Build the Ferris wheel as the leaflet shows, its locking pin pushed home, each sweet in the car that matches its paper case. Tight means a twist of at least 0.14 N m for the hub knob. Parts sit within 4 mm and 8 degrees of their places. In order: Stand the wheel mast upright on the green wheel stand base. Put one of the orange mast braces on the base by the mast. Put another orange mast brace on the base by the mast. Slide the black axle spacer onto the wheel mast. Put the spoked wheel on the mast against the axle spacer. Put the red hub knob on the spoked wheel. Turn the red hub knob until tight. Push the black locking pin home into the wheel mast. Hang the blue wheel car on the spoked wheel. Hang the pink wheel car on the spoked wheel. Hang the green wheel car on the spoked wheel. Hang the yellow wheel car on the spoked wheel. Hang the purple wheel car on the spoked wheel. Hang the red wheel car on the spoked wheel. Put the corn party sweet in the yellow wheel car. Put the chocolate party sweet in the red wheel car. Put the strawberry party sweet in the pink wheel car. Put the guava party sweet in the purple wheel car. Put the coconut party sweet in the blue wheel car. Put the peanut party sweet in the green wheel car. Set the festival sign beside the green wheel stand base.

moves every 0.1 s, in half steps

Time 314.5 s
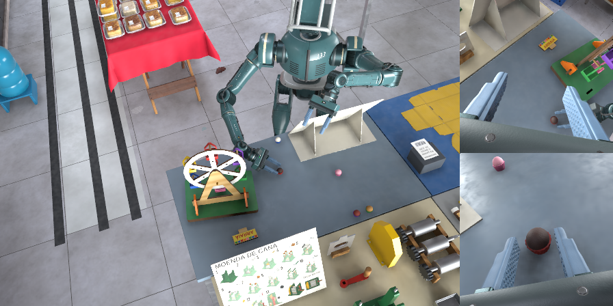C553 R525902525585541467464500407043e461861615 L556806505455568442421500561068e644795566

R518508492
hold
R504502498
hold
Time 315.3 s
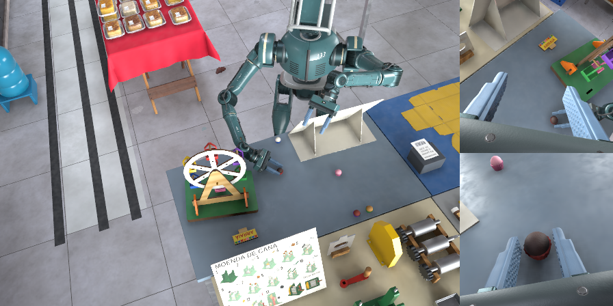C553 R527903524585542467464500407036e462862613 L556806505455568442421500561068e644795566

hold
R500500500500500500497
hold
R500500500500500500497
hold
hold
R500500500500500500496
R500500500500500500509
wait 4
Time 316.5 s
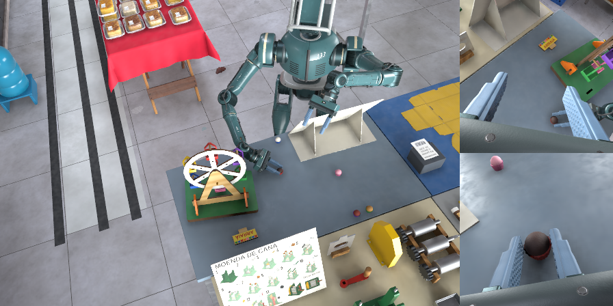C553 R527903524585542467464500407032e463862613 L556806505455568442421500561068e644795566

R500486500
R500468500500502498500
R494446504496510496500
R484436508490520492500
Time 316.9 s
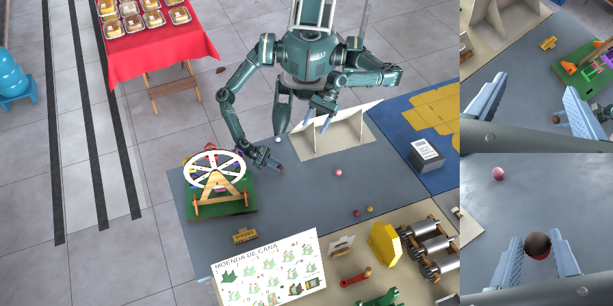C553 R526896524584540463460499409032e460860615 L556806505455568442421500561068e644795566

R470434517482536484500
R455440527476548481500
R435440541474546481500
R419436552474538485500
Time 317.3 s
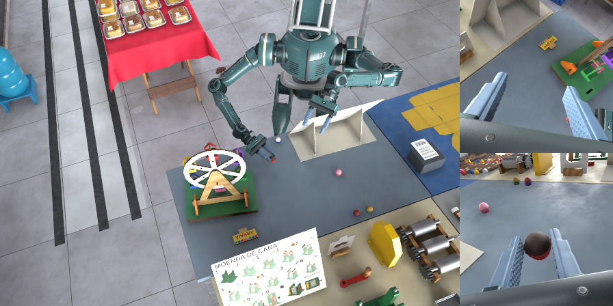C553 R515883531571521433433492426032e449860634 L556806505455568442421500561068e644795566

R407436558480520490500
R405440560486502500500
R403440556494488510500
R403440546500484520500
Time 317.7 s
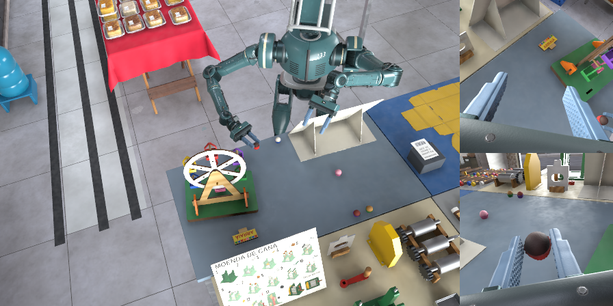C553 R498872541569516430431486429032e442854653 L556806505455568442421500561068e644795566

R399436528509488532500
R396432506515498544500
R402426478517514548500
R407420454513530544500
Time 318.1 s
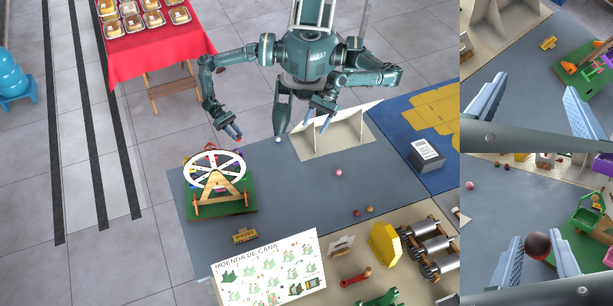C553 R475856542559543432437473428032e437836656 L556806505455568442421500561068e644795566

R417416436503544528500
R424412426492552510500
R430408419482554488500
R438410419471552473500
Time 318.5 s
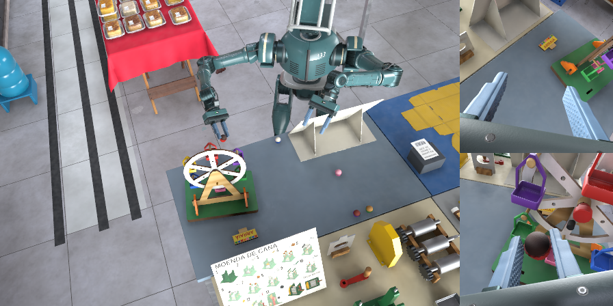C553 R460837527530540414416468455032e437834649 L556806505455568442421500561068e644795566

R444422425465546461500
R453434435463536455500
R463452449465526455500e507518476
R471466461471518459500e508518480
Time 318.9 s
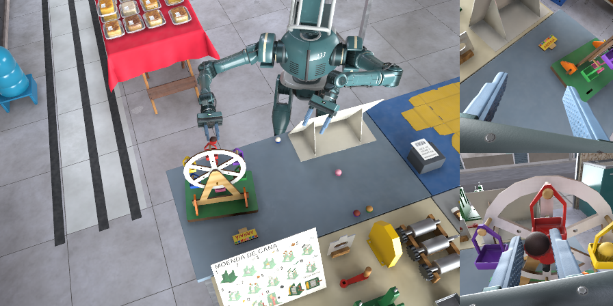C553 R451825514516511402402489483032e438837642 L556806505455568442421500561068e644795566

R479480474479512470500e506514484
R488488484486506480500e504510490
R494494492
R498498496498502496500
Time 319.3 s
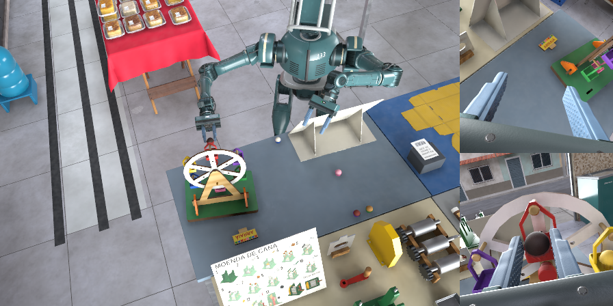C553 R448822511513501401401500487032e439839640 L556806505455568442421500561068e644795566

hold
hold
hold
R500500488
R499500474502500500500
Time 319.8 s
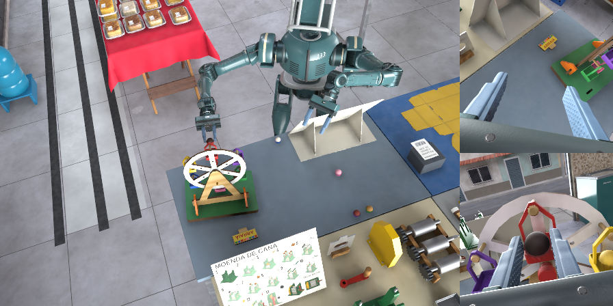C553 R448822511512501401401500488032e439839639 L556806505455568442421500561068e644795566

R501500464502502498500
R503502462
R503508470
R502514480
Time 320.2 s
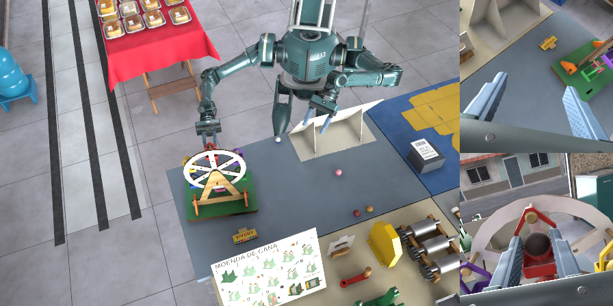C553 R449823503511502401401502489032e442841632 L556806505455568442421500561068e644795566

R500518490
R500518496
R500512500
hold
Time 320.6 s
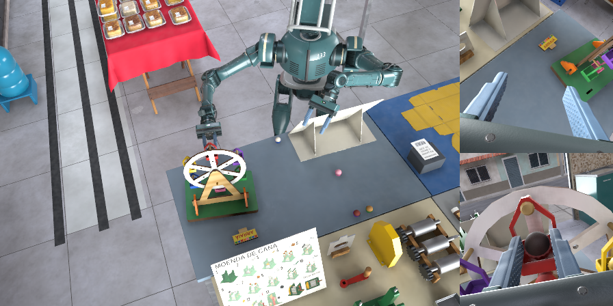C553 R449826502511502401401502489032e443842631 L556806505455568442421500561068e644795566

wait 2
R500500500
R500502500
R500504500
R500504500
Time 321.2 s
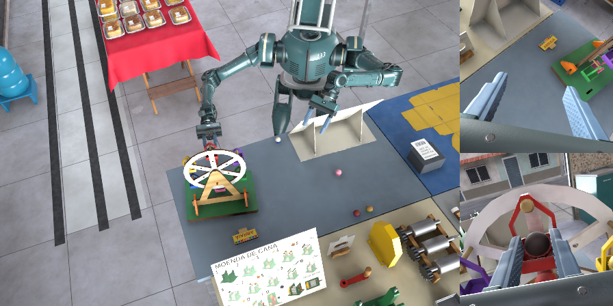C553 R449827502511502401401501489032e442842631 L556806505455568442421500561068e644795566

hold
R500502500500500500510
R500500500500500500508
R500500500
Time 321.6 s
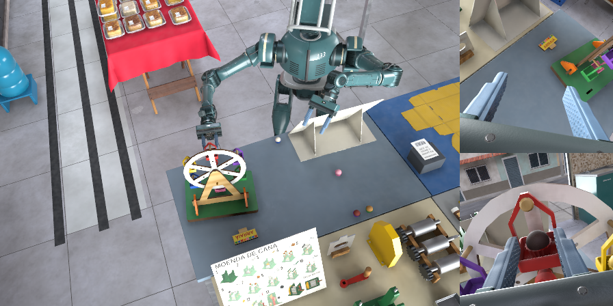C553 R449827502511502401401501489040e443842631 L556806505455568442421500561068e644795566

hold
R500498500
R500488504
R498478506500500500497
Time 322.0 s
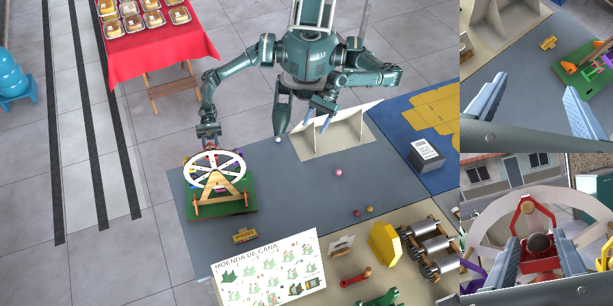C553 R449825503511502401401501489038e442842631 L556806505455568442421500561068e644795566

R498470506506500502500
R498470504514500502497
R500476502516500502500
R500484498514500502497
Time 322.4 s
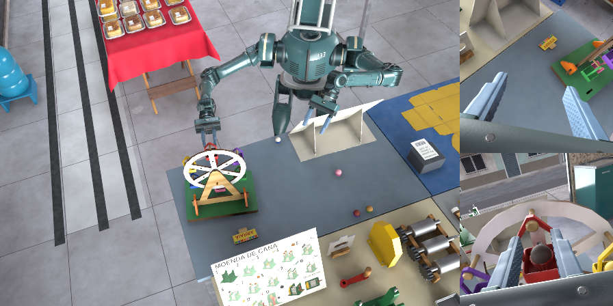C553 R449820503511511401401501489032e442839630 L556806505455568442421500561068e644795566

R500494494510500502500
R500496490504500500497
R502500490
R500500492500500500497
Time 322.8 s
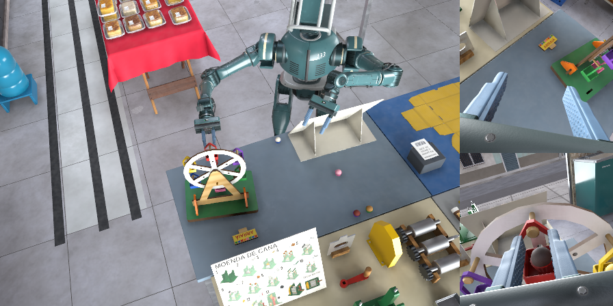C553 R449819502512514402401501488026e443837628 L556806505455568442421500561068e644795566

R500500494
R500500498500500500497
hold
hold
hold
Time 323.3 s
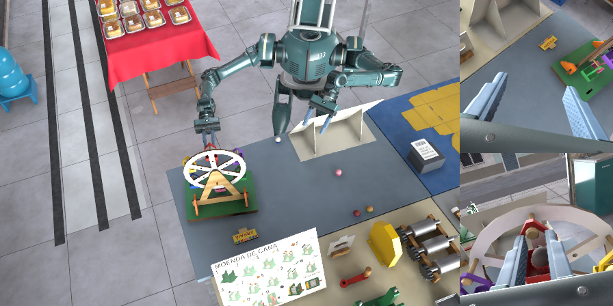C553 R449819501512514402401501488022e443837627 L556806505455568442421500561068e644795566

hold
R500500512
R499502528500500500528
R503504546500498500500
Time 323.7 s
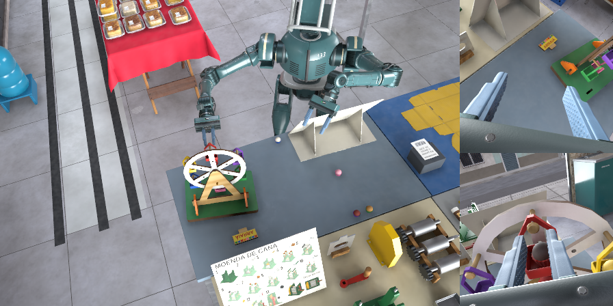C553 R449820505511514402401501489029e442837630 L556806505455568442421500561068e644795566

R513512554502494500500
R541530547506488502500
R567548537508482506500
R589564530510476508500
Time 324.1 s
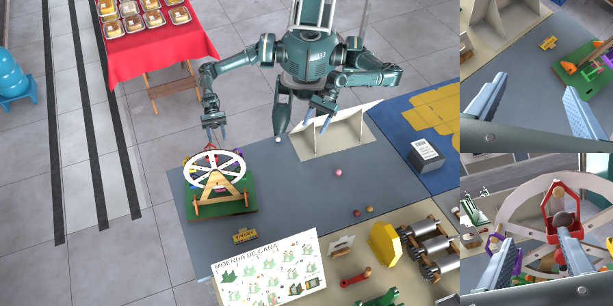C553 R459827514520518404402499479050e439837639 L556806505455568442421500561068e644795566

R599570530510472508500
R605574532510470506500
R605574532510470506500
R601572532510470508500
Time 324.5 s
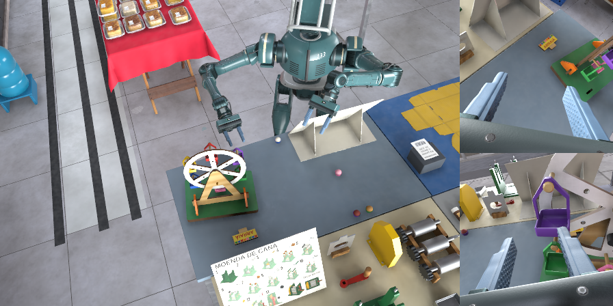C553 R480842521538526411409496459050e439840642 L556806505455568442421500561068e644795566

R597568532510472508500
R585560528510476506500
R571548522508480506500
R548536517506486504500
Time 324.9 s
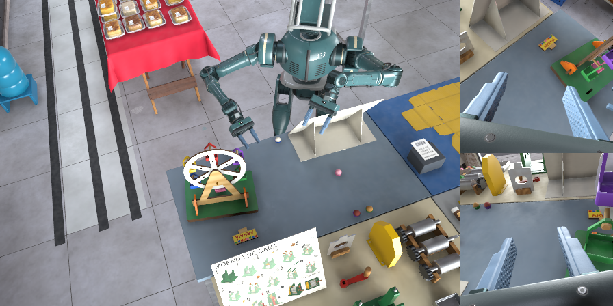C553 R496854526551533421417495445050e440844640 L556806505455568442421500561068e644795566

R532522511504490502500
R514510506
hold
R500500500
hold
B500500501
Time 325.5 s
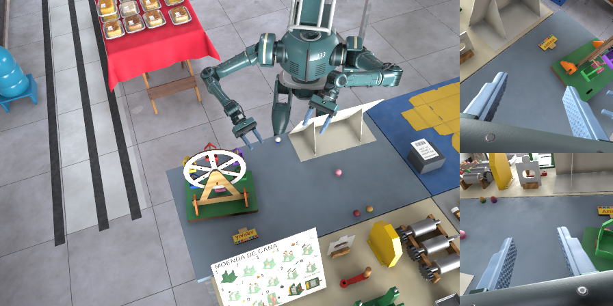C553 R499856527553535422418495442050e441845640 L556806505455568442421500561068e644795566

B498501510
B494502527
B490504546
B487505559
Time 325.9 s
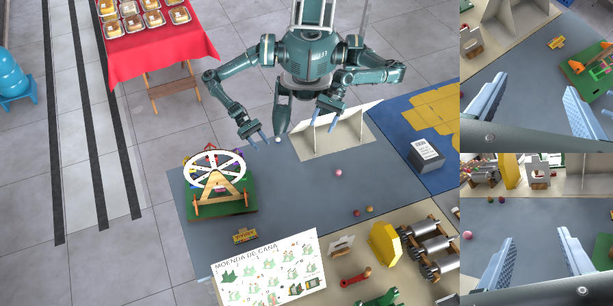C553 R509856524558535426423495437050e443845632 L567806506459568439417500555068e651795573

B485505564
B486504561
B489503550
B493502533
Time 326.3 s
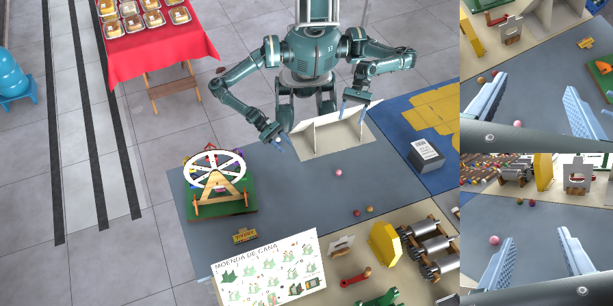C553 R536855521570535437435495425050e452845616 L596805513470567433409500541068e668795593

hold
hold
hold
hold
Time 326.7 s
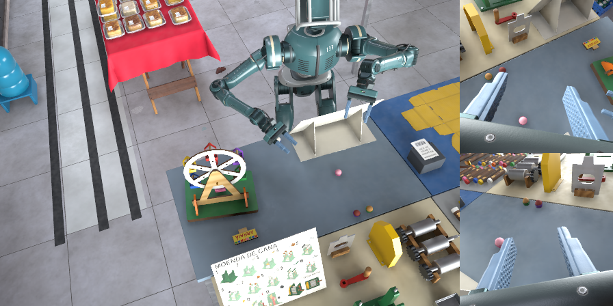C553 R539856521571535439436495423050e454845614 L600806514472568432408500538068e669795596

hold
hold
hold
R510508500500496502500
R522518500502494502500
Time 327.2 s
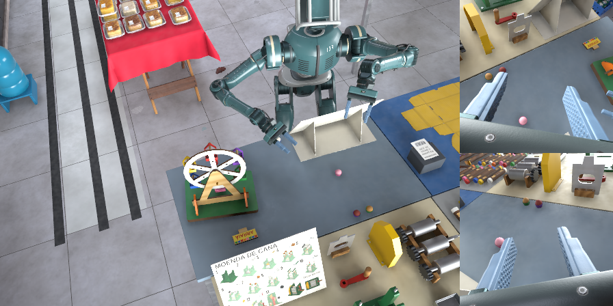C553 R540856521572535440437495422050e454845614 L600806514472568432408500538068e669795596

R540532499504488504500
R554544499506484506500
R572556498506478508500
R584566498506474510500
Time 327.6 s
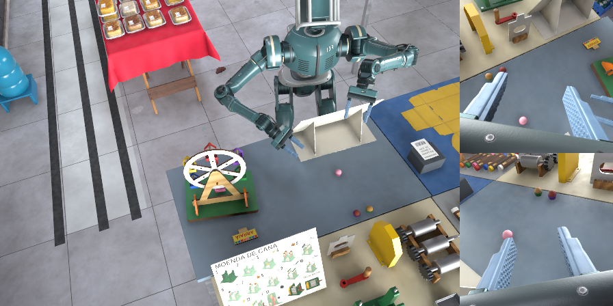C553 R551865521576540449446496416050e461851607 L600806514472568432408500538068e669795596

R592574500508472510500
R594576500508472510500
R590574500508472510500
R586570500508472512500
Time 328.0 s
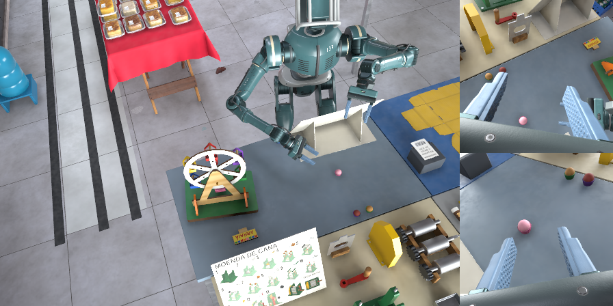C553 R571880521582548468465497406050e476858596 L600806514472568432408500538068e669795596

R574560498508476510500
R560550501506482508500
R542534499504488504500
R526522499502492504500
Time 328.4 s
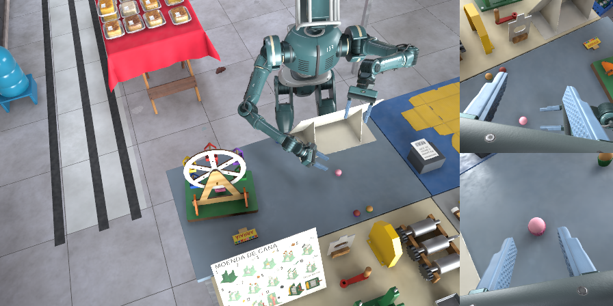C553 R584890521583553483479500402050e490861589 L600806514472568432408500538068e669795596

R512510500
hold
hold
hold
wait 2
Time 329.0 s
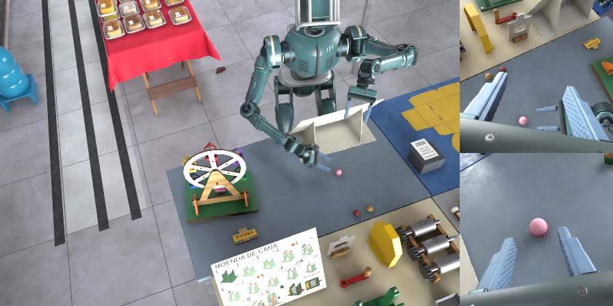C553 R585892521582554484481500402050e492862589 L600806514472568432408500538068e670795596

R498500498
hold
hold
R500500500
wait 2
R508508500500502500497
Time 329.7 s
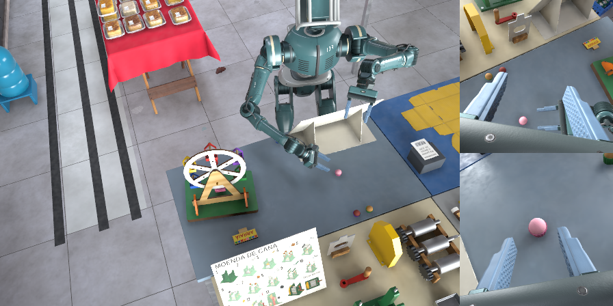C553 R585892521582554484481500402050e492862589 L600806514472568432408500538068e670795596

R518516498500504500500
R530528497500506500500
R536534495500510500497
R536536495500510500500
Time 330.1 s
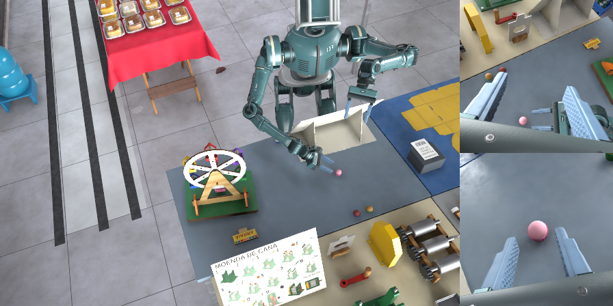C553 R590897520581555480476500403044e495864588 L600806514472568432408500538068e670795596

R534530495500506500497
R528524493500504500500
R524518493
R520514496
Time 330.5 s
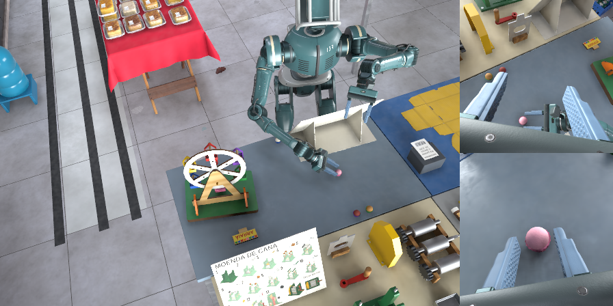C553 R597902519581554478473500404041e501866588 L600806514472568432408500538068e669795596

R516512496
R510508498
hold
hold
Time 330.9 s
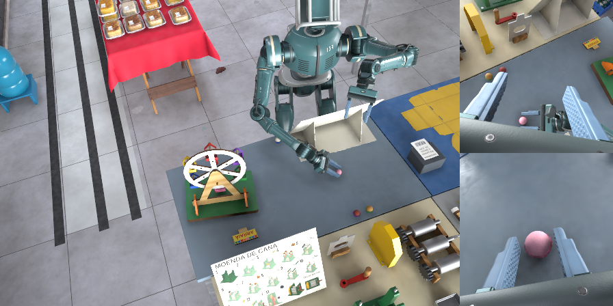C553 R599904518581554478473500404041e504866587 L600806514472568432408500538068e669795596

R500498500500500500497
R500498500500500500496
hold
R500500500500500500497
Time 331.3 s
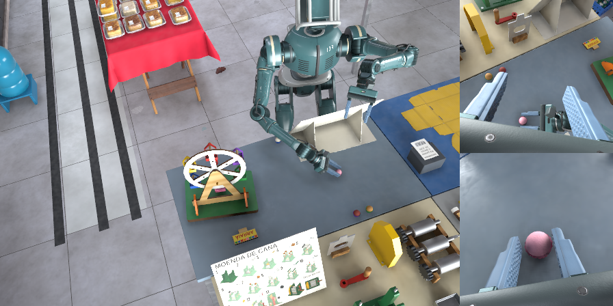C553 R599904518581554478473500404037e504866587 L600806514472568432408500538068e670795596

hold
R500500500500500500497
hold
R500500500500500500497
hold
